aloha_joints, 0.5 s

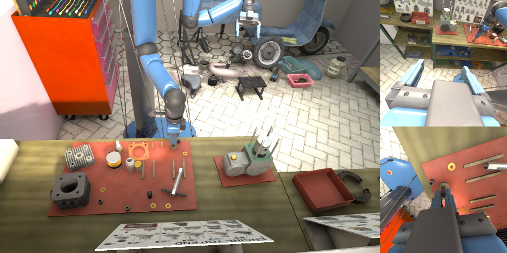R joints 39 -9 102 0 -93 -64, 313 -406 63, 0 0 -100, 41 -91 0, 12. L joints 30 -6 126 63 -111 -68, 408 189 307, 33 -77 -54, -92 -39 0, 94. Torso joints 804. Base. Camera 587 -961 803, -24 65 -72, 90 43 8
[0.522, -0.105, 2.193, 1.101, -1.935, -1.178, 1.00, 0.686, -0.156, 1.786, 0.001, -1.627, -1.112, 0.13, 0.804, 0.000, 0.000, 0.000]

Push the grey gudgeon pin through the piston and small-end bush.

[0.523, -0.104, 2.193, 1.102, -1.935, -1.179, 1.00, 0.528, -0.222, 1.997, -0.089, -1.556, -0.763, 0.00, 0.804, 0.000, 0.000, 0.000]
